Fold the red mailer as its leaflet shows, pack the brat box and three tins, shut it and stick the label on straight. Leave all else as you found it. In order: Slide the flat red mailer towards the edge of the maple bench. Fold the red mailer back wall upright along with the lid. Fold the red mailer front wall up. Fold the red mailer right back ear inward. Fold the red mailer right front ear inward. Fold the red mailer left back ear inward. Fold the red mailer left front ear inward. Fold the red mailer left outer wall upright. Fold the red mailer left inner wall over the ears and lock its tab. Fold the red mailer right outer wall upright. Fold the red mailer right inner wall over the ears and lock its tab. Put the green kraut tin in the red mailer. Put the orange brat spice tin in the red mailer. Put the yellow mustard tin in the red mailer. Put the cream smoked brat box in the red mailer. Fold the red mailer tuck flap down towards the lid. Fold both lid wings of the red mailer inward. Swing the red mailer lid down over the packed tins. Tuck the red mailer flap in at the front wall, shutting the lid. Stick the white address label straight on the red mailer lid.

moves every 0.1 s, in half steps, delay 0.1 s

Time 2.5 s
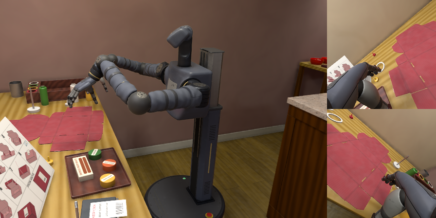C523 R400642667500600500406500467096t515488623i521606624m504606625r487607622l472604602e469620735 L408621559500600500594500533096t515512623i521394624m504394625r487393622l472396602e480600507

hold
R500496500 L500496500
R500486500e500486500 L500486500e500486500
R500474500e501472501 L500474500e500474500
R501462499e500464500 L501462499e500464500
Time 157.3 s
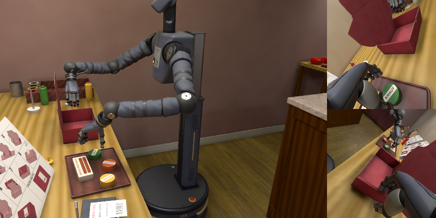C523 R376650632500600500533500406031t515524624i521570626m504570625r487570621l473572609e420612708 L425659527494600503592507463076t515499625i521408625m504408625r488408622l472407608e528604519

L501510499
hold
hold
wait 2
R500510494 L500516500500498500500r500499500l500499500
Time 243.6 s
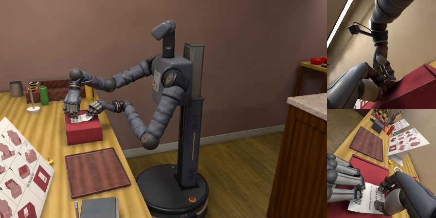C523 R388651590500600501500501400025t515527625i521567625m504567625r487567621l473570609e417635678 L404652597427550453541587528000t515458623i520448624m504446624r488447621l473448609e489671559

R500526500
R500520500
Rt500499500
hold
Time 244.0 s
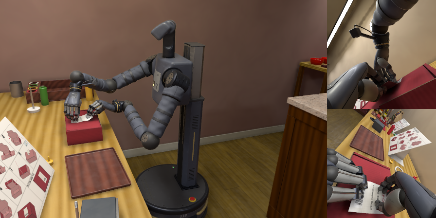C523 R389654590499600500501500400023t514529624i521567625m504567625r487567621l473570609e417636679 L404652597427550453541587528000t515459624i520449624m504446624r488447621l473448609e489671559

R500518503t501498501
Rt501497501 Lt501491497i500506498m500502500r500501500
L499496499t500497499i500502499m500501500
Rt502496501 L499492499t500501500i500499500m500499500r500499500l500499500
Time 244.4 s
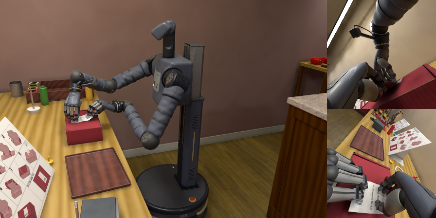C523 R389654590499600500501500400023t514529624i521567625m504567625r487567621l473570609e417637679 L404651597427550453541587528000t515459624i520449624m504446625r488447621l473448609e489671559

L496488498t500502500i500498500m500498500r500498500l500497500
L496488498t500503500i500496500m500496500r500496500l500496500
Rt502496501 L494488500t500503499i500495500m500495500r500495500l500495500
Rt503495501 L493488498t500502499r500496500l500494500
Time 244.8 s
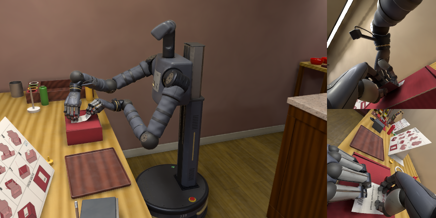C523 R389654590499600500501500400023t514528624i521566625m504567625r487567621l473570609e417637679 L403649597427550453541587528006t515465625i520446624m504443625r488444621l473445609e488670559

Lt500510499i500488501m500489500r500490500l499486500
Ri500501500 Lt500519499i501481501m500484501r500487500l499481500
Rt503495502 Lt500519499r500489500l500485500
Lt501514498m500493500r500490500l501491500
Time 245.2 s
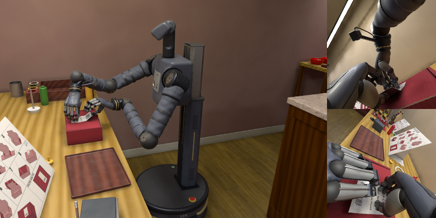C523 R389654590499600500501500400024t514527624i521566625m504566625r487567621l473570609e417637679 L402648597427550453541587528037t514481624i520429625m504428625r488431621l472427610e487670559

Li500497500
Rt503495501i500502500 L503500503t501504499m500499500
L511500506t500502500
Rt501497501 L522500510t500501501
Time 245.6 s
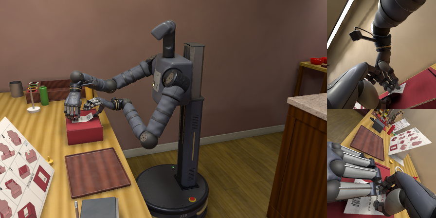C523 R389654590499600500501500400026t517526625i521567625m504567625r487567621l473570609e417637679 L403648597427549453541587528049t515488623i521424625m504424625r488424621l473421610e487670559

L529500512t500500501e506504500
Rt496500500 L532500512t499498501
Rt493501500i500499501 L531498510t498498501
Rt492502499i500499500 L528498510t496497500
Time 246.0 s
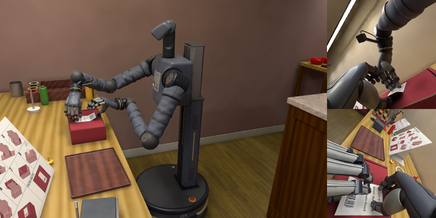C523 R389654590500600501500501400030t523523625i521568625m504567625r487567621l473570609e417637679 L408648599427549453541587528048t518487625i521424625m504424625r488424621l473421610e488671560

Rt490503499i500499500 L521496508t496496500
Rt492504499 Lt499497500
Rt495503499
R494518502t498509498i500496499m500498499
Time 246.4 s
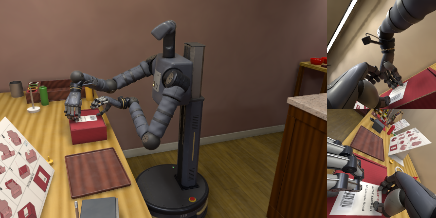C523 R389654590500600500500500400027t516524625i521567625m504567625r487567621l473570609e417637679 L412647600427549453541587528044t514484625i521424625m504424625r488424621l473421610e490672560

Rt500515496i500493498m500497499
Rt501517496i500492498m500496499
L494504500
Rt499489503i500503501m500504501
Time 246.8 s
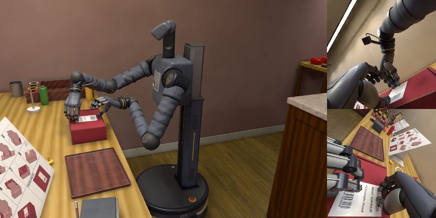C523 R389654589500600499501499400008t516540621i521564624m504563624r487567621l473570609e418637679 L411647600427550453541587528044t514483625i521424625m504424625r488424621l473421610e490672560

Rt499486504i499504502
Ri499505502m500503501 L497500500
Rt500491502m500501501
Rt500491502i500505502
Rt500491502 L499492496
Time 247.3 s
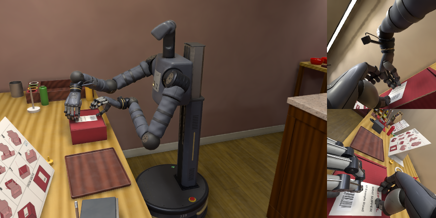C523 R389654589500600499501499400018t515532623i521565625m504567625r487567621l473570609e417637679 L411647600427550453541587528044t514483625i521424625m504424625r488424621l473421610e490672560

Rt500491501 L501474492
R496510504t500492501i500506501 L506468471
R497494505503498500500t499492501i500506501 L516476440
R515484511 L524484415e545472421
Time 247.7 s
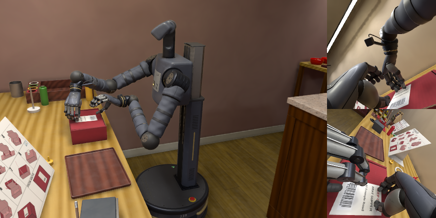C523 R389654590500600499501499400026t515525624i521566626m504567625r487567621l473570609e417637679 L412643597427550453541587528044t514483625i521424625m504424625r488424621l473421610e489671559

R546482518t500502500i500501500 L528488408e557462410
R558492523t500505499i500497499 L530488410
R547508520 L530490410
R526520512 L528490408
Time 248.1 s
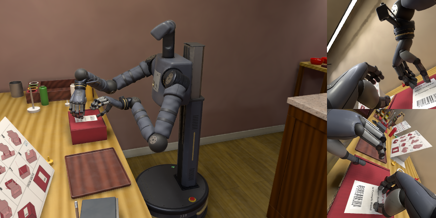C523 R396651593499600500502500400029t515524625i521569626m504567625r487567621l473570609e418639683 L418640578427550453541587528044t514483625i521424625m504424625r488424621l473421610e501663541

R512526505i500499500 L528490408
R508510503t500501500 L530492410
R510486505 L528490411
R521482508 L523492424
